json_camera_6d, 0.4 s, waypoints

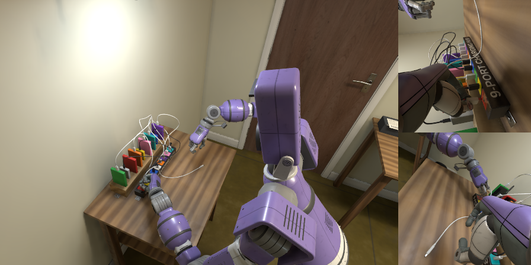R -9 96 1294, -11 76 64, -67 42 -61, 15, tips 18 26 106, 17 69 108, 7 44 74, -10 40 66. L -269 240 1168, -84 7 54, -35 69 -63, 0, tips 18 -39 124, 22 -56 127, 6 -45 121, -10 -43 55. Base. Camera 1049, 8 -74 -66
{"right": {"position": [-0.009, 0.096, 1.294], "rotation": [0.733, 0.497, -0.464, -0.671, 0.421, -0.610], "gripper": 0.015, "thumb": [0.018, 0.026, 0.106], "index": [0.017, 0.069, 0.108], "middle": [0.007, 0.044, 0.074], "ring": [-0.010, 0.040, 0.066]}, "left": {"position": [-0.269, 0.240, 1.168], "rotation": [0.418, 0.718, 0.557, -0.354, 0.693, -0.628], "gripper": 0.000, "thumb": [0.018, -0.039, 0.124], "index": [0.022, -0.056, 0.127], "middle": [0.006, -0.045, 0.121], "ring": [-0.010, -0.043, 0.055]}, "base": [0.000, 0.000, 0.000]}

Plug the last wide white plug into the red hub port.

{"right": {"position": [-0.009, 0.096, 1.294], "rotation": [0.733, 0.498, -0.464, -0.671, 0.421, -0.610], "gripper": 0.016, "thumb": [0.018, 0.025, 0.106], "index": [0.017, 0.069, 0.108], "middle": [0.007, 0.044, 0.074], "ring": [-0.010, 0.040, 0.066]}, "left": {"position": [-0.268, 0.238, 1.167], "rotation": [0.427, 0.735, 0.527, -0.364, 0.673, -0.644], "gripper": 0.000, "thumb": [0.018, -0.065, 0.112], "index": [0.020, -0.037, 0.119], "middle": [0.006, -0.042, 0.119], "ring": [-0.010, -0.043, 0.055]}, "base": [0.000, 0.000, 0.000]}
